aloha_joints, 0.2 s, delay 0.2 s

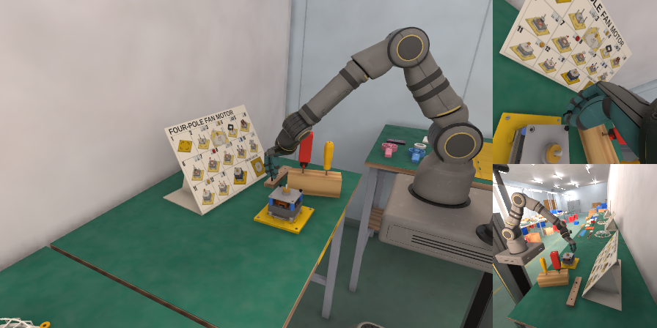R joints -13 29 7 109 -63 39 103, 519 74 132, -2 -3 -100, 82 -57 0, 5, tips 13 31 104, 20 49 105, 5 48 105. Torso joints 590. Base. Camera 139 938 577, 44 -80 -40, -87 -49 1
[-0.230, 0.500, 0.125, 1.895, -1.100, 0.674, 1.796, 0.07, 0.013, 0.031, 0.104, 0.020, 0.049, 0.105, 0.005, 0.048, 0.105, 0.590, 0.000, 0.000, 0.000]

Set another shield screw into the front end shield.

[-0.322, 0.514, 0.147, 1.927, -1.147, 0.684, 1.860, 0.03, 0.013, 0.032, 0.103, 0.019, 0.047, 0.104, 0.005, 0.048, 0.104, 0.590, 0.000, 0.000, 0.000]
